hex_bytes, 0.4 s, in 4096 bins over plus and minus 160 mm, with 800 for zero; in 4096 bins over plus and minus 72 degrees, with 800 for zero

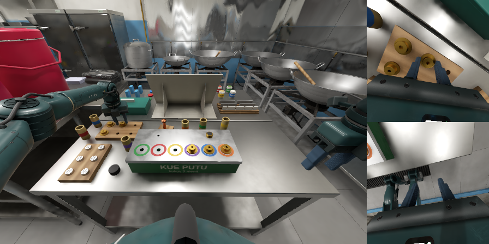R 344 273 176, 0 100 -1, 100 0 -1, 50. L -347 424 542, -4 99 12, 95 0 33, 36. Base. Head 1 38. Camera 468, 0 62 79, 100 0 0

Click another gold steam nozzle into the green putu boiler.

8008008008008008008BD7F980181C8017FF7FAAB8800800800800800
